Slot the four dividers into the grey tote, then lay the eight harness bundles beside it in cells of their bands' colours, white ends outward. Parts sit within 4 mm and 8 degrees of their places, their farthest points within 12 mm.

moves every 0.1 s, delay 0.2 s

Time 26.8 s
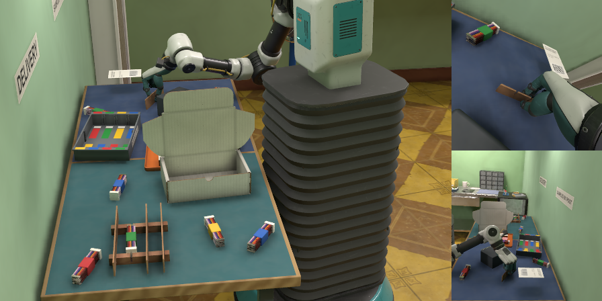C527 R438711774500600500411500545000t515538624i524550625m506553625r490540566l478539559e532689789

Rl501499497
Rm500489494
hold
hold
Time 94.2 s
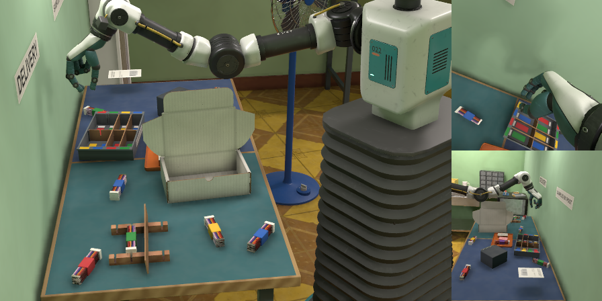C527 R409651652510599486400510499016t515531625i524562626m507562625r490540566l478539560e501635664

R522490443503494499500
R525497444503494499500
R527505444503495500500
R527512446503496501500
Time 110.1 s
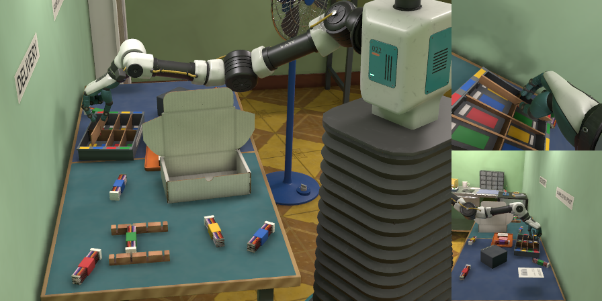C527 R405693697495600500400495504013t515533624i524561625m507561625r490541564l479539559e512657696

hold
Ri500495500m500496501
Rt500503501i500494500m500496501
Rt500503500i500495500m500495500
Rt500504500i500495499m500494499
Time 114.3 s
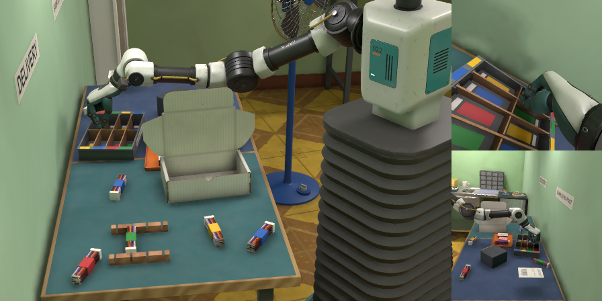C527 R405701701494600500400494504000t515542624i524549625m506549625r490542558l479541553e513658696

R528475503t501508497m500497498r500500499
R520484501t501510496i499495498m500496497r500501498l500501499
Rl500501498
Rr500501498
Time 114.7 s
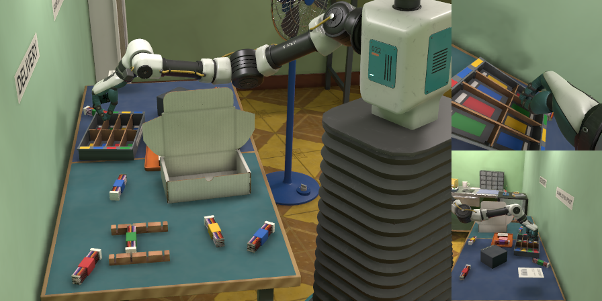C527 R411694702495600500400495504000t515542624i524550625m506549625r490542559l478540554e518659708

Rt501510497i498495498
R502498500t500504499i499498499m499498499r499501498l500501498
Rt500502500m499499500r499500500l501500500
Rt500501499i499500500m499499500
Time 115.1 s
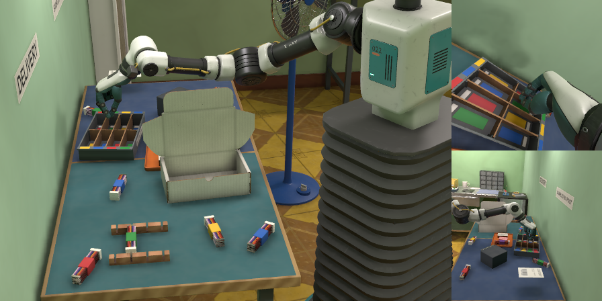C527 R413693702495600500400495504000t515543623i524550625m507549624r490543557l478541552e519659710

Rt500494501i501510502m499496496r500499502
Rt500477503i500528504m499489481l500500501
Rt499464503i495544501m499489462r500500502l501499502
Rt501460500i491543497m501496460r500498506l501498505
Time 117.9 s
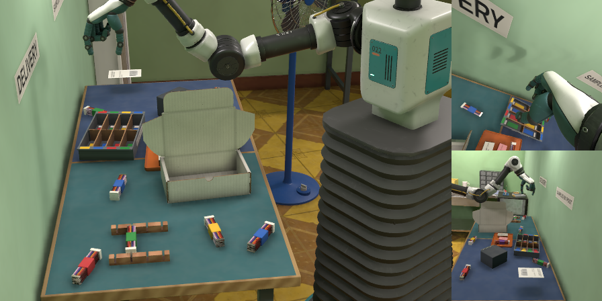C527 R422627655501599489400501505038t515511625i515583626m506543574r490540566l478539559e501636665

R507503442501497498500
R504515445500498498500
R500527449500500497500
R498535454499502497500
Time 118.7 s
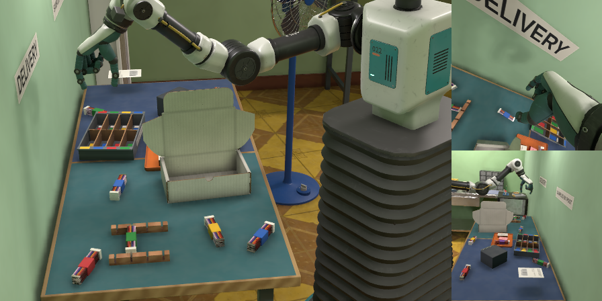C527 R424637612508599489400508502038t515511625i515583626m506543574r490540566l478539559e508631637

R508545462499502498500
R510545463
R513544464499501499500
R517546464
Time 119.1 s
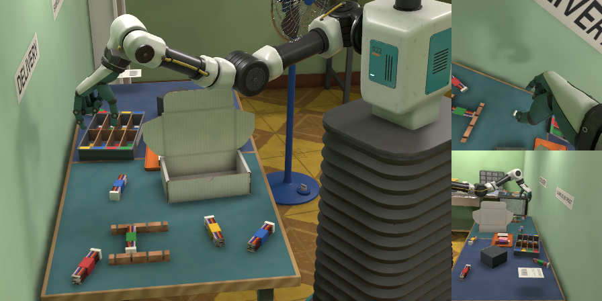C527 R425656596511599488401511505038t515511625i515583626m506543574r490540566l478539559e513636630

R519544465499500499500
R522545465498499500500
R523543466496497502500
R525543466494494505500
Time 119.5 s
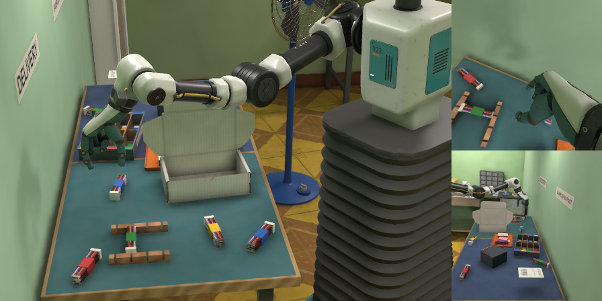C527 R431674582512598487401513505038t515511625i515583626m506543574r490540566l478539559e519641624

R527541466492491509500
R526536469491490511500
R522527477492491509500
R515517485494494507500
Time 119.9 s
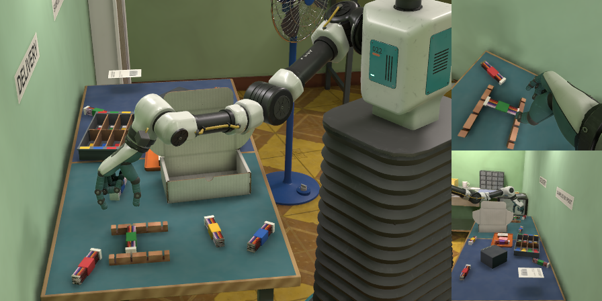C527 R440692568507598481400507497038t515511625i515583626m506543574r490540566l478539559e528654621

R508507492
hold
hold
hold
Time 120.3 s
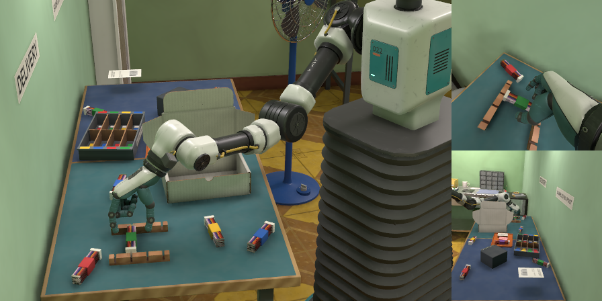C527 R446701560500596473401497488038t515511625i515583626m506543574r490540566l478539559e536664622

hold
hold
R501499501
R500499501
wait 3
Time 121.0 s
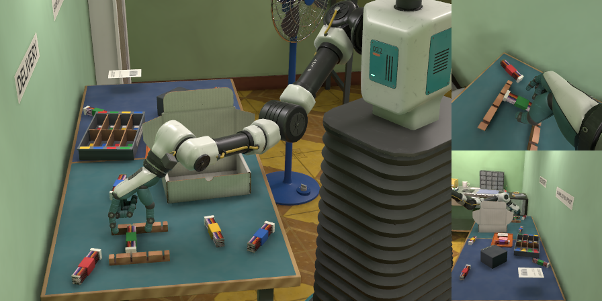C527 R446701560500596473401497488038t515511625i515583626m506543574r490540566l478539559e536664622

R501501500498500500500t500504500i500496500
R501504500497500500500
R501508501497500499500t500504500i500496500
R501510500t500504500i500495500
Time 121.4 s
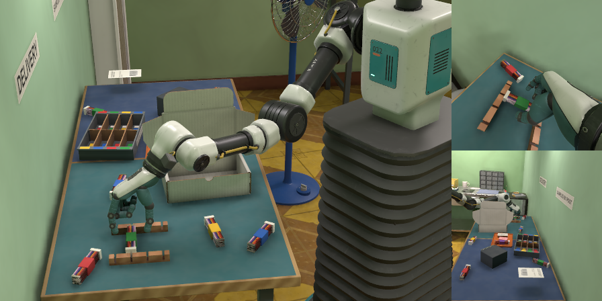C527 R445702560500596472401496488035t515512625i515581626m506543574r490540566l478539559e536664622

R501511500499500500500i500495500
R501511499t500504500i500494500
R501508500t500504500i500494500
R501505500t500504500i500494500
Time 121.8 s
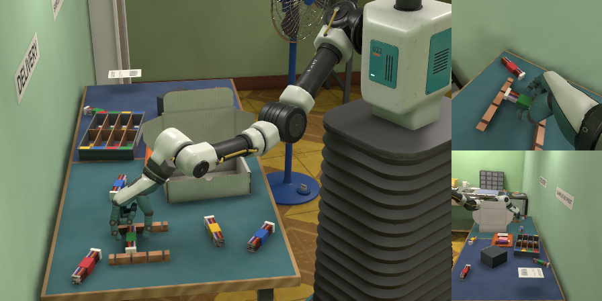C527 R445706560501595469401497488028t515516625i515576626m506543574r490540566l478539559e536665623

R501501500t500505500i500494500
Rt500505500i500494500
R502498500t500505500i500494500
Rt500505500i500494500
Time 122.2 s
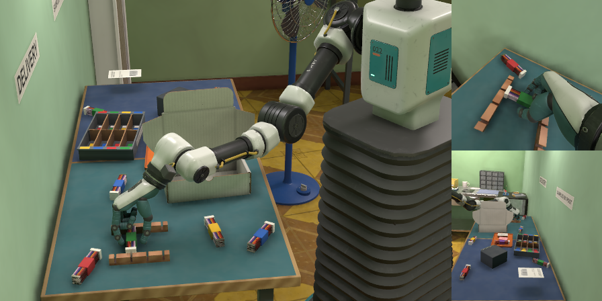C527 R445709560501595469401497488020t515521625i516569626m506543574r490540566l478539559e536665624

Rt500505500i500493500
Rt500505499i500498499
Rt500506500
Rt500502500
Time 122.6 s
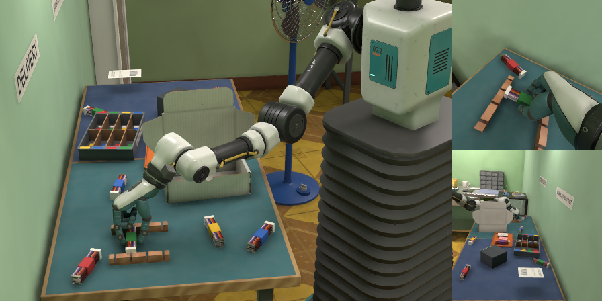C527 R445709560500595469401497488012t515527625i515564627m506543574r490540566l478539559e536665624

Rt501512497i503482495m500500499r500500499l501500499
Rt502524490i505469488m500500497r500500497l501500497
Rt504534484i507461481
Rt504535484i506464482m500500497r500500497
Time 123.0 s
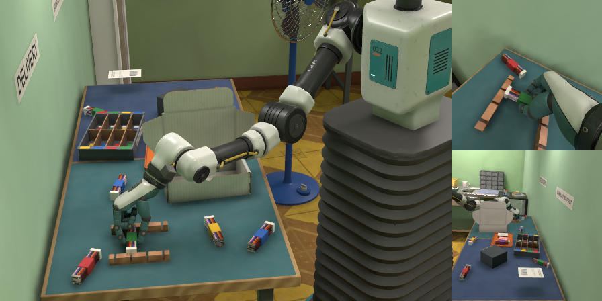C527 R445709560501595469401497488009t515529625i516563626m506543574r490540566l479539559e536665624

Rm500500497r500500497l500500498
Rm500500497l501500498
Rm500500497r500500497l501501498
Rm500500497r500500497l500501498
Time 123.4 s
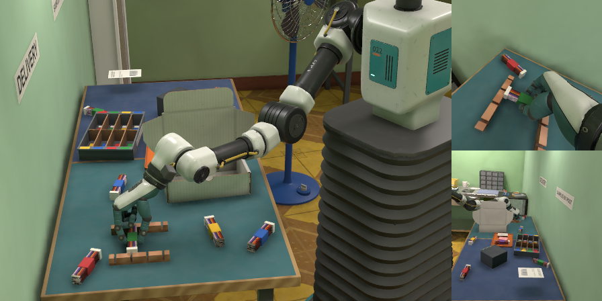C527 R445709560501595469401497488008t515530624i516561626m506543570r490540562l479539556e536665624

hold
Rm500500497r500501497l500500498
hold
R501495500m500500497l500501498
R501492500
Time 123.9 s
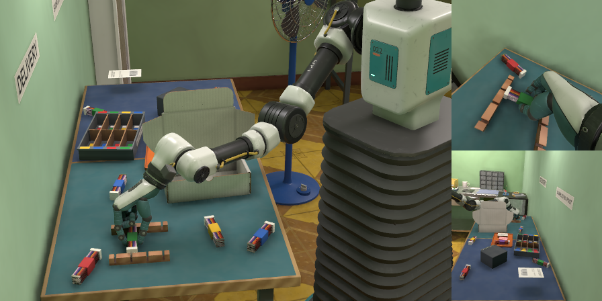C527 R445709560501595469401497488008t515530624i516561626m506544566r490540558l479540553e536665624

R501490500m500501498r499501499
R502489500
R502489500
R502490500r500502499
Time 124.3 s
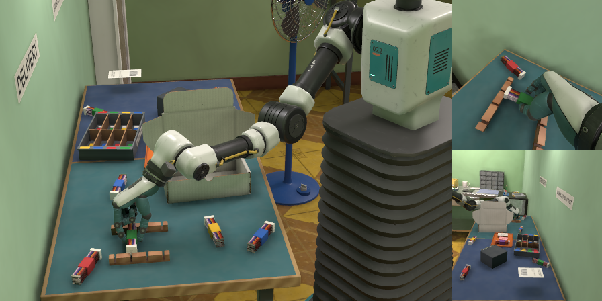C527 R445707560501595469401497488008t515530624i516561626m506544563r490541557l478541551e536665623

R501490500
R501491500
R501494500
hold
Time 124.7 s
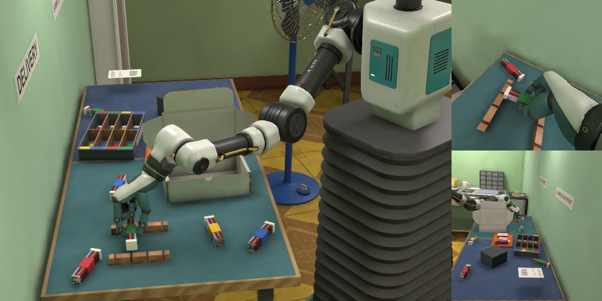C527 R445703560501595469401497488008t515530624i516561626m506545563r490543556l478541551e536665623

hold
hold
R502491502
R502483506500501501500
R503471516501503503500
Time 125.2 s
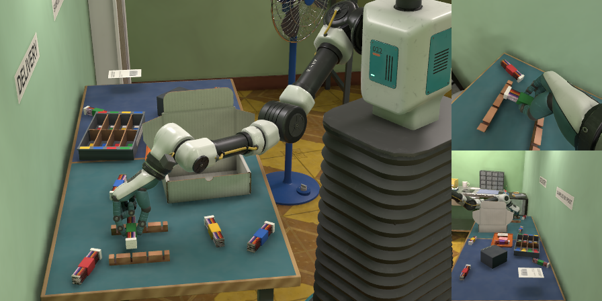C527 R445703560501595469401497488008t515530624i516561626m506545563r490543556l478541551e536665623

R504465525503505504500
R505467527503505504500
R505476522503504504500
R503487514
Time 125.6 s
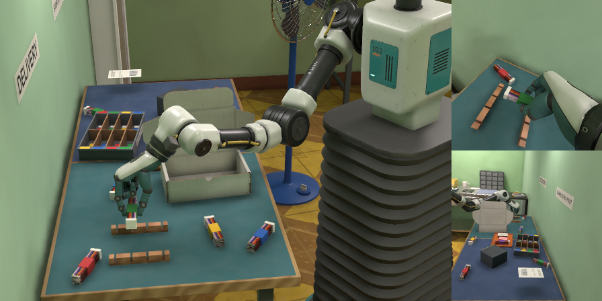C527 R446693566496596471401494492008t515530624i516561626m506545563r490543556l478541551e538668624

hold
hold
hold
hold
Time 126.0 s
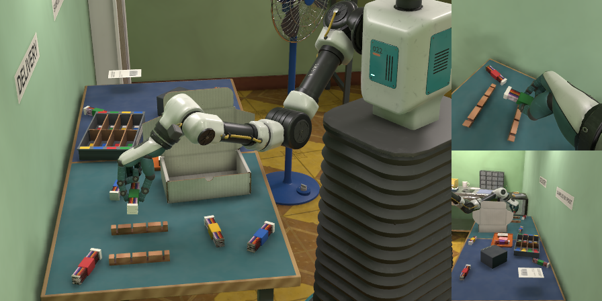C527 R446688572492596473401491495008t515530624i516561626m506545563r490543556l478541551e540670626

B502503500
B507513499
B514526498
B521538498
R503499494 B527546498
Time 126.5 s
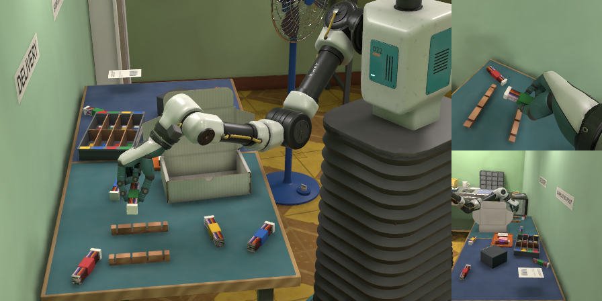C527 R446687571492596473401491495008t515530624i516561626m506545563r490543556l478541551e540670623

B529550498
B529550497
B526546497
B521538498
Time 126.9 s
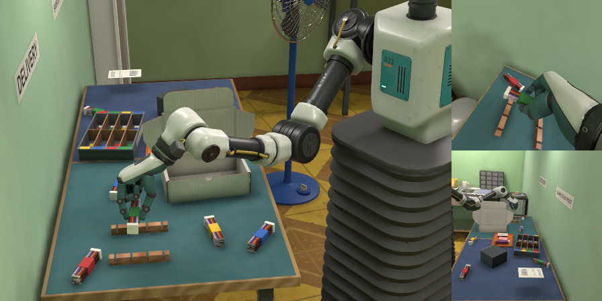C527 R449687549492596474401490496008t515530624i516561626m506545563r490543556l478541551e543670602

B515527499
B508513499
hold
hold
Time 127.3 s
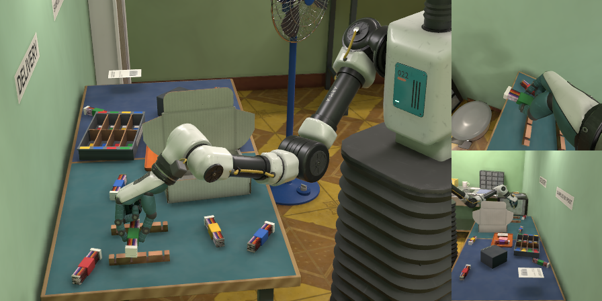C527 R451688531492596474401490497008t515530624i516561626m506545563r490543556l478541551e545671584

Rt505535484i507465482
hold
hold
hold
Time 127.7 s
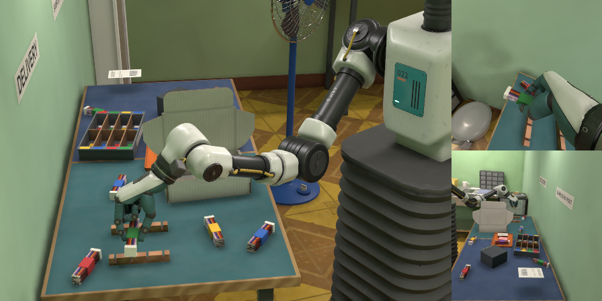C527 R450687533492596473400491497008t515530624i516561626m506545563r490543556l478541551e545671584

hold
hold
hold
hold
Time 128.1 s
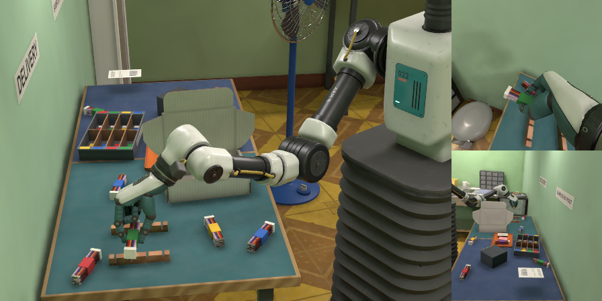C527 R451688531492596474401491497008t516530624i515561626m506545563r490543556l478541551e545670583

R497500508
R492503517500501500500
R484506532500502499500
R479508542500502499500
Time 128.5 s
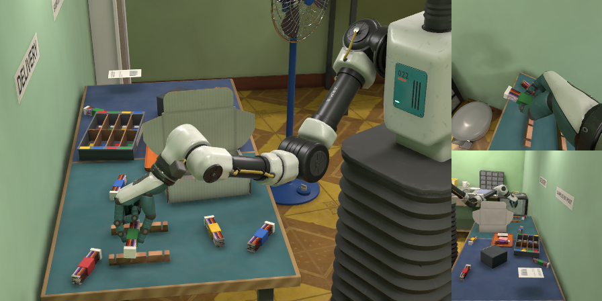C527 R450688532492596474401491497008t516530624i515561626m506545563r490543556l478541551e544671584

R476510549500502499500
R475511550500503498500
R475511549
R475511549500503499500
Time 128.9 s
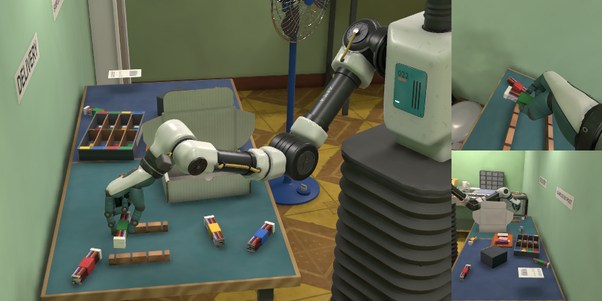C527 R442692548492596474400492499008t516530624i515561626m506545563r490543556l478541551e539674594

R475511549500503499500
R475510550501503499500
R475510550501502499500
R477510549500502499500
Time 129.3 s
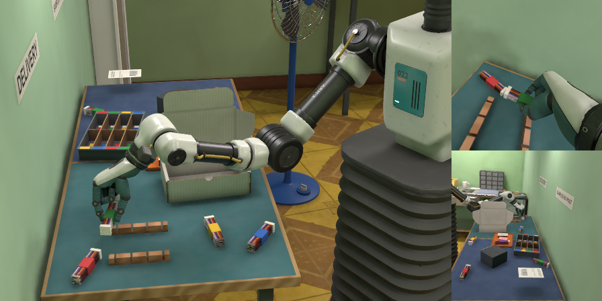C527 R432697567494596474400494503008t516530624i515561626m506545563r490543556l478541551e531674608

R479512545500503499500
R483513537
R490515523500502500500
R496515512
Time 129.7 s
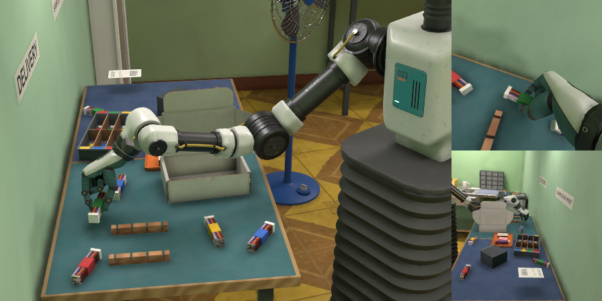C527 R422702587495597474400496506008t516530624i515561626m506545563r490543556l478541551e525672620

R500513504
R501508501
R502503499
hold
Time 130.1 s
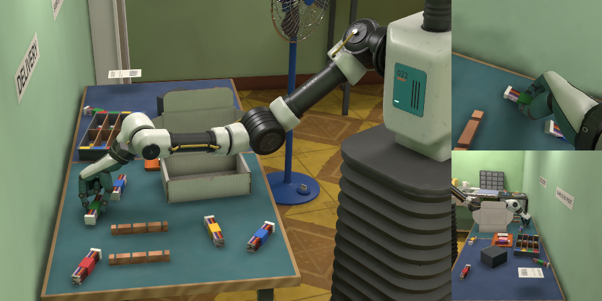C527 R418709594495597474400497508008t516530624i515561626m506545563r490543556l478541551e524671623

hold
hold
R501498500
Rt502527489i505473488
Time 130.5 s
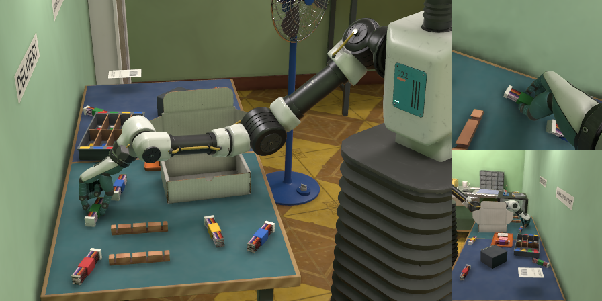C527 R418710594495597475400496508008t516530624i515561626m506545563r490543556l478541551e524671623

R501498500t501510497i502490497
R501499500t500499500i500501500
Rt500497500i499503500
R502498500t500496500i499505500
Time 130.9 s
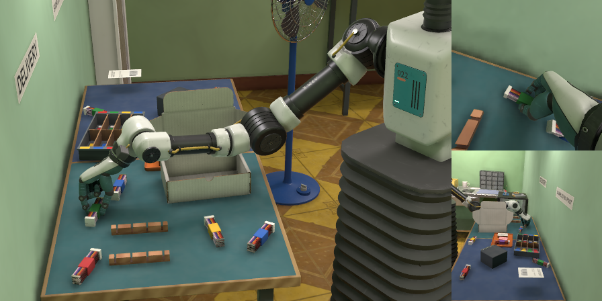C527 R418710594495597474400497508009t516529624i516562626m506545563r490543556l478541551e524671623

R502493500t500485500i500517499m500499505r500498504l500500503
R502487499t500482500i500520499m500499504l500499503
R501479496503500500500t499487500i500515500m500499509r500498507l501498506
R501476493507499499500i500506500m500500506r500500504
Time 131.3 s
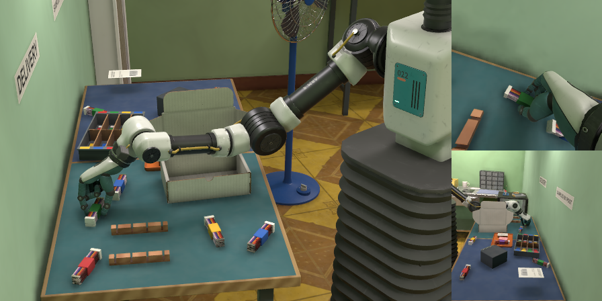C527 R418710594495597475400497508019t516523624i515569626m506544564r490543556l478541552e524671623

R501477486512499499500m500500506r500500504l500500503
R501482482516499499500i500499500r500500502l500500502
R502487482516499499500m500500502r500500502l500500502
R502491487512499500500r500500502
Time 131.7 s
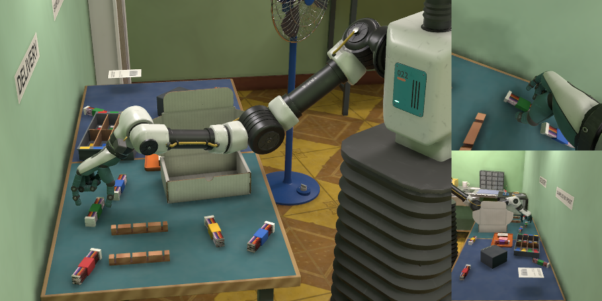C527 R418702592496598483400497507038t515510624i515584625m506543572r490541563l479540557e522668618

R502494494507500500500
Rr500499501
hold
hold
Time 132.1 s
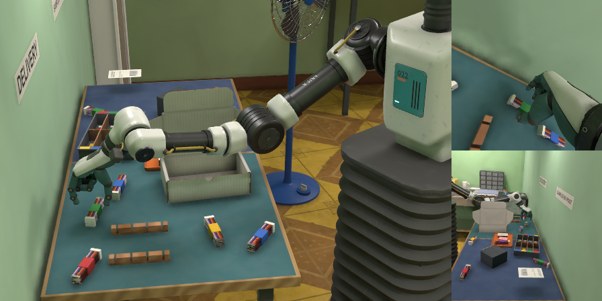C527 R418699587497600500400497505038t515510624i515583625m506543574r490541565l478539559e521662608

R502498499
hold
hold
R502498499
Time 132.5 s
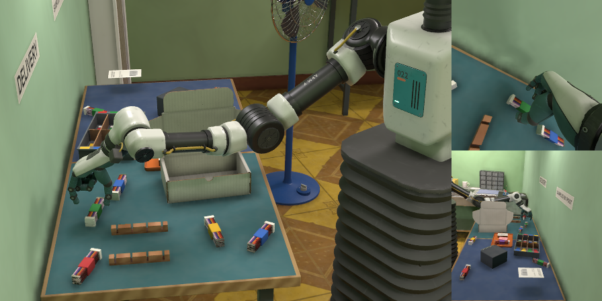C527 R418699587497600500400497506038t515510624i515583625m506543574r490540566l478539559e521662608

hold
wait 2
R501501494500501500500t500505500i500495500
R500504488500503500500
R500508487500503500500i500495500
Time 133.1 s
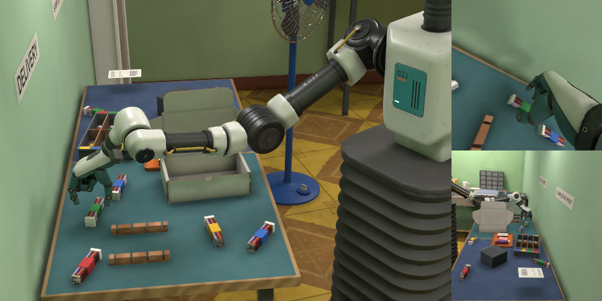C527 R419699586497600500400497506038t515510624i515583625m506543574r490540566l478539559e521662608

R500512492t500504500i500495500
R501514496500501501500t500504500i500495500
R501513499500501501500i500495500
R502510500t500504500i500495500
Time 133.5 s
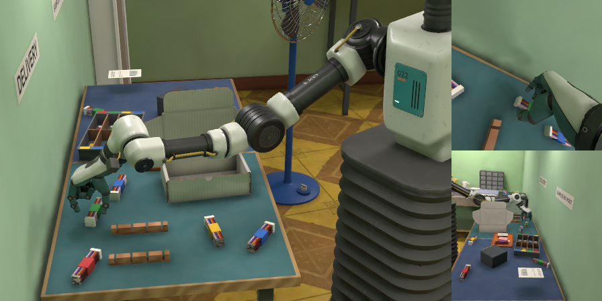C527 R418703582497600500400497509030t515515624i515577626m506543574r490540566l478539559e521660604

R502506500t500504500i500495500
R502502500t500504500i500494500
Rt500504500i500494500
Rt500504500i500494500
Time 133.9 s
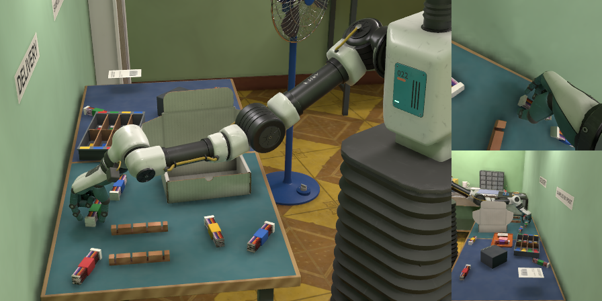C527 R418708582496600500401496510023t515520624i515571626m506543574r490540566l478539559e521660604

Rt500504500i500494500
Rt500504500i500494500
Rt500505500i500494500
Rt500502500i500498500
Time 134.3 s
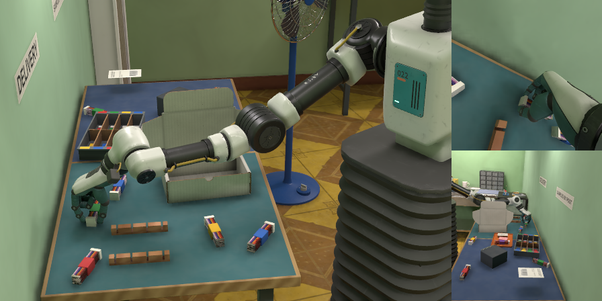C527 R418708582496600500401496510015t515524624i515564626m506543574r490540566l478539559e521660604

Rt501508498i502491497m500500499r500500499
Rt501516496i503484494m500500497r500500497l501500498
Rt502522493i504478491
Rm500500497r500500497l501500497
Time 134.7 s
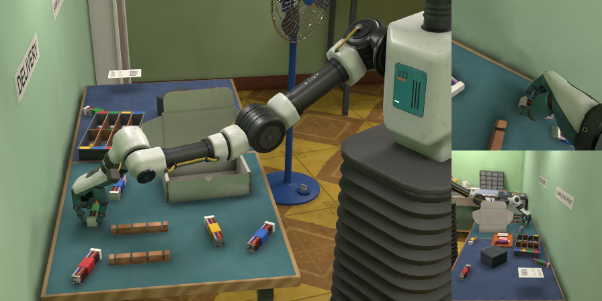C527 R418708582496600500401496510011t515526625i516561626m506543574r490540566l478539559e521660604

Rt502523493m500500497r500500497
Ri502478491m500500497l501500498
Rt503522493m500500497r500500497l500500498
R502498500
